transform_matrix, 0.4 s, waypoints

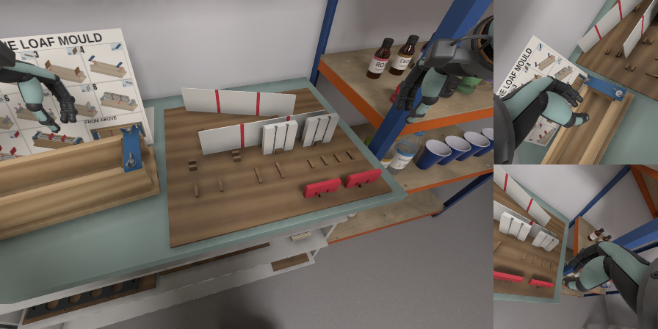R 463 -262 251, 0 0 -100, 98 -18 0, 21, tips 13 22 105, 20 56 105, 6 56 105. L 471 323 223, -21 -3 -98, -98 -2 21, 21, tips 13 -22 105, 20 -56 105, 5 -56 105. Base. Head 0 40. Camera 163 0 468, 65 0 -76, 0 -100 0
right matrix: 0.181 0.983 -0.003 0.463 0.983 -0.181 0.002 -0.262 0.001 -0.003 -1.000 0.251; gripper: 0.021; thumb: 0.013 0.022 0.105; index: 0.020 0.056 0.105; middle: 0.006 0.056 0.105
left matrix: 0.027 -0.977 -0.213 0.471 -0.999 -0.020 -0.032 0.323 0.027 0.214 -0.977 0.223; gripper: 0.021; thumb: 0.013 -0.022 0.105; index: 0.020 -0.056 0.105; middle: 0.005 -0.056 0.105
base: 0.000 0.000 0.000
head: 0.000 0.699

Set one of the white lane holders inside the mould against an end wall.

right matrix: 0.181 0.984 -0.003 0.463 0.984 -0.181 0.002 -0.262 0.002 -0.003 -1.000 0.251; middle: 0.006 0.057 0.105
left matrix: 0.170 -0.985 0.000 0.465 -0.985 -0.170 0.001 0.259 -0.001 -0.001 -1.000 0.252; gripper: 0.022; middle: 0.005 -0.057 0.105
head: -0.001 0.699
